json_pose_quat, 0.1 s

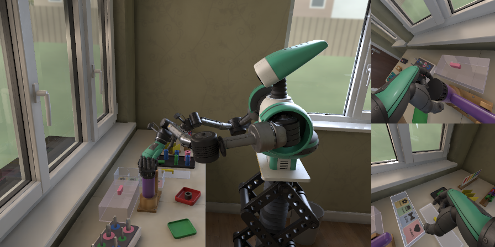R 539 -183 954, 39 32 -86, 64 -77 1, 36, tips 15 11 124, 15 82 125, 6 43 74, -10 40 66, -21 39 59. L 562 94 942, 1 -1 -100, -55 -83 0, 46, tips 15 -5 125, 15 -88 125, 6 -44 74, -10 -40 66, -21 -39 59. Base. Camera 274 1235 1563, 11 -94 -32, -99 -13 4
{"right": {"position": [0.539, -0.183, 0.954], "rotation": [0.085, -0.908, -0.328, -0.247], "gripper": 0.036, "thumb": [0.015, 0.011, 0.124], "index": [0.015, 0.082, 0.125], "middle": [0.006, 0.043, 0.074], "ring": [-0.010, 0.040, 0.066], "little": [-0.021, 0.039, 0.059]}, "left": {"position": [0.562, 0.094, 0.942], "rotation": [0.003, 0.958, -0.288, 0.005], "gripper": 0.046, "thumb": [0.015, -0.005, 0.125], "index": [0.015, -0.088, 0.125], "middle": [0.006, -0.044, 0.074], "ring": [-0.010, -0.040, 0.066], "little": [-0.021, -0.039, 0.059]}, "base": [0.000, 0.000, 0.000]}

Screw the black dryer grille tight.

{"right": {"gripper": 0.037, "thumb": [0.015, 0.012, 0.124]}, "left": {"position": [0.560, 0.092, 0.941], "rotation": [0.000, 0.996, -0.092, -0.003], "gripper": 0.035, "thumb": [0.015, -0.013, 0.125], "index": [0.015, -0.078, 0.125], "ring": [-0.010, -0.040, 0.065], "little": [-0.021, -0.039, 0.060]}}
